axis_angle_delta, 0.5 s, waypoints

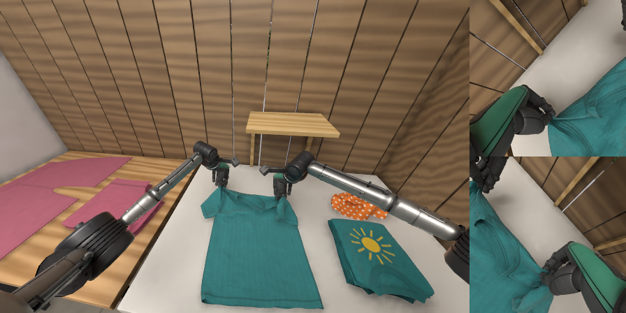R 592 -85 869, -17 -3 -99, 96 20 -17, 0, tips 19 44 122, 19 60 126, 4 55 126, -13 49 121, -28 51 109. L 625 150 872, -16 4 -99, -96 22 16, 0, tips 16 -53 121, 23 -57 127, 1 -49 127, -12 -47 122, -27 -49 109. Base. Camera 135 14 1342, 83 13 -54, 15 -99 -2

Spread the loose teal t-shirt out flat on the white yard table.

right position: 1.2 -0.3 -2.4; rotation: -0.21 0.95 -0.22 7.8; thumb: 0.1 3.1 -1.8; index: 0.0 -2.4 -1.1; middle: 0.0 -1.1 -0.6; ring: 0.0 0.0 0.0
left position: 2.6 -0.3 -2.4; rotation: 0.24 0.92 -0.31 5.4; thumb: 0.5 -2.7 -1.8; index: -0.4 2.8 -1.3; middle: 0.4 1.3 -0.7; little: 0.0 0.0 0.0
base: 0.0 0.0 0.0
